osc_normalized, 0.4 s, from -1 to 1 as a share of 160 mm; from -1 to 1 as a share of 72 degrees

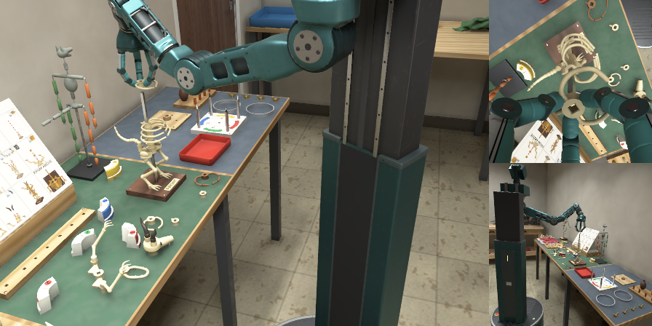R 183 -583 1136, 0 0 -100, 51 86 0, 18, tips 0 -16 151, 17 10 153, -14 8 151. Base. Camera 760 601 1592, -54 -68 -50, -77 64 -4

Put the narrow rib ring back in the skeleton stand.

[0.004, -0.008, -0.104, 0.021, 0.028, 0.017, 0.95, 0.000, -0.006, -0.004, -0.006, -0.006, -0.007, 0.000, 0.006, 0.001, 0.000, 0.000, 0.000]
